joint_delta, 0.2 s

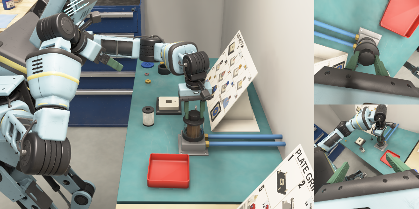R joints 123 48 -32 126 -66 92 35, 337 -144 432, 35 65 -68, 84 -54 -9, 110. L joints 112 8 -72 65 -101 103 160, 592 43 141, 1 0 -100, -97 -26 -1, 43. Torso joints 413. Base. Camera 678 -1134 925, -16 83 -53, 98 18 -1

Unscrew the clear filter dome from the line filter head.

L507500488494514496253510 B500500500
